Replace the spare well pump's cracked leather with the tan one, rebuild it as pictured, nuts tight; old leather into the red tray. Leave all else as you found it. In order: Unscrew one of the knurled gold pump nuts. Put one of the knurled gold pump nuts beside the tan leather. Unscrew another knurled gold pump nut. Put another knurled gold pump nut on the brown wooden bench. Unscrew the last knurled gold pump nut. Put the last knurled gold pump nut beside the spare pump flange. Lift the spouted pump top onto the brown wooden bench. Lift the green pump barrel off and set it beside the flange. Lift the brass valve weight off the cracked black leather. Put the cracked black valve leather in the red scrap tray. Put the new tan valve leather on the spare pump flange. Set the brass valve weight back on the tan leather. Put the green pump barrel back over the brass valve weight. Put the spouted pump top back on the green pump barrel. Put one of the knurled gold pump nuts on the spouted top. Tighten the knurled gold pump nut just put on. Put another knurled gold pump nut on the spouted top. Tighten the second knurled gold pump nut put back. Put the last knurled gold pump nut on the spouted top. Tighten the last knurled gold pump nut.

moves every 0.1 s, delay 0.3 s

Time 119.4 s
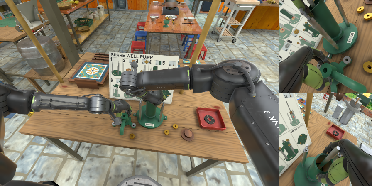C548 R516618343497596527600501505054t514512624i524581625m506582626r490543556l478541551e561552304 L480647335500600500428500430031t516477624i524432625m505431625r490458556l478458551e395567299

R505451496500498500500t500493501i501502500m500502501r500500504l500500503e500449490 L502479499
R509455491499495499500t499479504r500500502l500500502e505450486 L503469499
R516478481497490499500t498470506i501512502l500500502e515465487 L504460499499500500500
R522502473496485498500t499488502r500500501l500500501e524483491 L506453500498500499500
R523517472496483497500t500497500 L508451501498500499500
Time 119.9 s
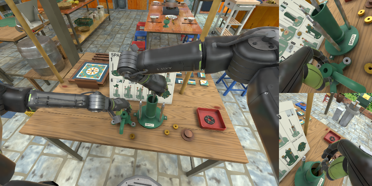C548 R518597342497596526600501509031t516527623i524573625m506574625r490541565l479539558e562529300 L481640335500600501428500430031t515478624i523432625m506431625r490457556l478458551e395563299

R521523475496482497500t500501500 L508451500498500500500
R516530480496482497500l500500501e520517502 L507451500497500500500e502475501
R511535485496482497500 L507451500t502464486e503475501
R509539488496483497500 L508451501498500499500e504477501
R509539489496483497500 L508451500498500499500e505479501
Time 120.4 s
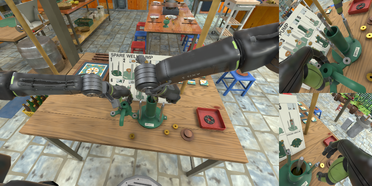C548 R528605330495598518592498539047t515516624i524577625m506578625r490541566l479539559e575527298 L483617336501600497429499430031t515478624i523432625m506431625r490457556l478458551e393551299

R509539488496482497500e513529504 L507450500498499500500e506480501
R510538488496482497500e515532503 L507451500498499500500e507479501
R510539489496482497500 L508452500498500500500e509479502
R509539489496482497500 L511453501498500499500e510480503
R509538489496483497500 L522465504497500499500e520483511
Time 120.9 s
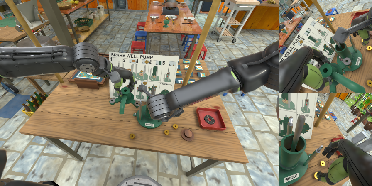C548 R532624324496599510576497565047t515516624i524577625m506578625r490541566l478539560e579537299 L487594337502600495429498429031t515478624i523432625m506431625r490457556l478458551e395542299

R508535490497484498500 L534479507e531486519
R507529492498487499500 L542493508498500500500e537491523
R506522493498490499500e507516498 L544500509498499499500e538495522
R504511495499495499500e506512498 L539503507498499499500e535499518
Re503506499 L532502506e530500514
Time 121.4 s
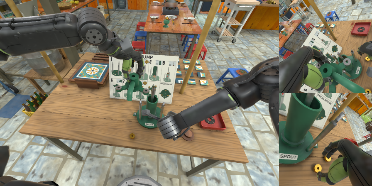C548 R536646318499600501550499587047t515516624i524577625m506578625r490541566l478539560e583550300 L500578340504599491429496430031t514478624i523433625m506431625r490457556l478458551e408532306

L524500504499500499500e524500510
R499498499 L518499502
L510499501
hold
hold
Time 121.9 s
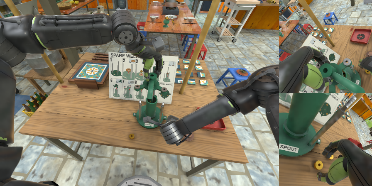C548 R537649317500600500546500589047t515516624i524577625m506578625r490541566l478539560e585553299 L516581343505599488429495430031t514478624i523433625m506431625r490457556l478458551e422531312

hold
hold
R500499499500499500500
L500495498
R500499499500500500500
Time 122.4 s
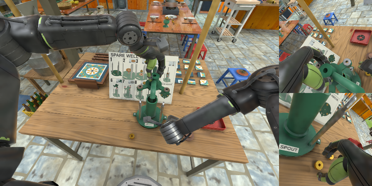C548 R537649317500600500546500589047t515516624i524577625m506578625r490541566l478539560e585553299 L517582344505599488429495429031t514478624i523433625m506431625r490457556l478458551e423531313

hold
L499496498
hold
hold
L501505499501499500500
L501515499503498499500
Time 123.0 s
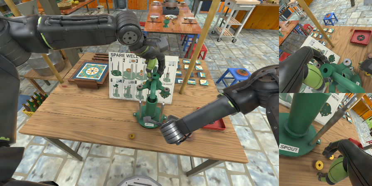C548 R537649317500600500546500589047t515516624i524577625m506578625r490541566l478539560e585553299 L517582343505599488429495429031t514478624i523433625m506431625r490457556l478458551e423531312

L500521498t505464486m500518493
L500519499
L500519499
L500518498e503508503
L500515498e502506502
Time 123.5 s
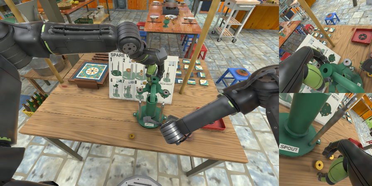C548 R537649317500600500546500589047t515516624i524577625m506578625r490541566l478539560e585553299 L517588343506599491430498428031t514478624i523433625m506431625r490457556l478458551e422534313

L500511498e502506502
L500504498e501503501
hold
hold
hold
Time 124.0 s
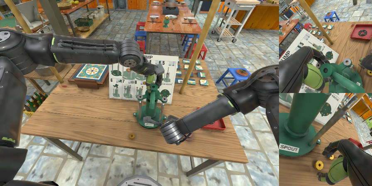C548 R537649317500600500546500589047t515516624i524577625m506578625r490541566l478539560e585553299 L517599343506599491430498428031t514478624i524433625m507431625r490457556l478458551e423539314

L499496499
L499496499501501500500
L499498499
L500500498
L500501498
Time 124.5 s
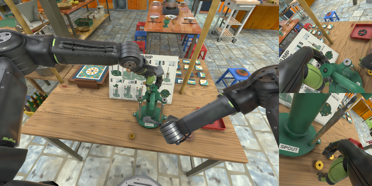C548 R537649317500600500546500589047t515516624i524577625m506578625r490541566l478539560e585553299 L517599343506599492430498429031t514478624i524433625m507431625r490457556l478458551e422539314

L500502499
L500502499
L500502499
L500501498
L500501498
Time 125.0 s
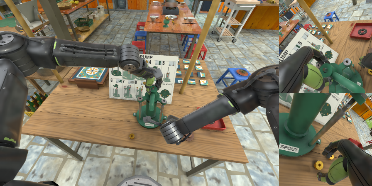C548 R537649317500600500546500589047t515516624i524577625m506578625r490541566l478539560e585553299 L517602343506599492430499429031t514478624i524433625m507431625r490457556l478458551e422541315

L500501499
L500501499
hold
L500497498
Lt506464486m499518494
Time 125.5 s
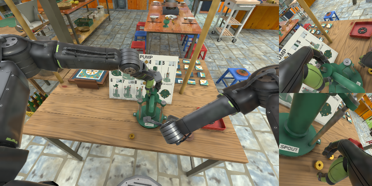C548 R537649317500600500546500589047t515516624i524577625m506578625r490541566l478539560e585553299 L517605344506599492430499429031t514478624i524433625m507431625r490457556l478458551e422542315

hold
hold
hold
hold
L500496499500501500500
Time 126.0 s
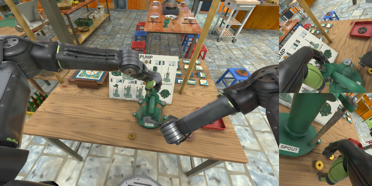C548 R537649317500600500546500589047t515516624i524577625m506578625r490541566l478539560e585553299 L517605343506599492430499429031t515478624i524432625m506431626r490457556l478458551e422542315

L500497498
L500498498
L500499498
L500500499
L500500499
L500500498
L500499498
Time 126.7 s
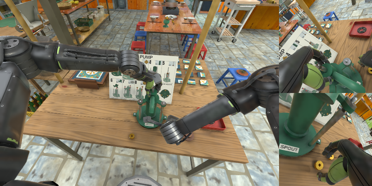C548 R537649317500600500546500589047t515516624i524577625m506578625r490541566l478539560e585553299 L517606343506599492429499430031t516477624i524432625m506431626r490457556l478458551e422543315

hold
hold
Lt503464486
R500500499t500505500i500495500m500495500
R500506498
